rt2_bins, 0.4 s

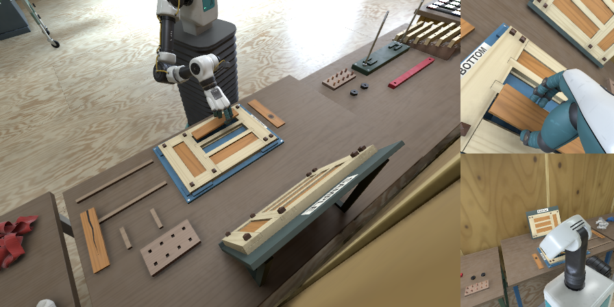R 499 -409 893, 2 2 -100, 95 -30 1, 42, tips 15 13 124, 24 70 126, 6 71 125, -10 43 56, -22 42 51. Base. Camera 1002 -924 1560, -42 45 -79, 77 63 -6

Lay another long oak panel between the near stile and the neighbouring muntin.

0 128 128 122 129 129 131 182 128 128 128 128 128 128 128 128 128 128 128 128 128 128 128 128 128 128
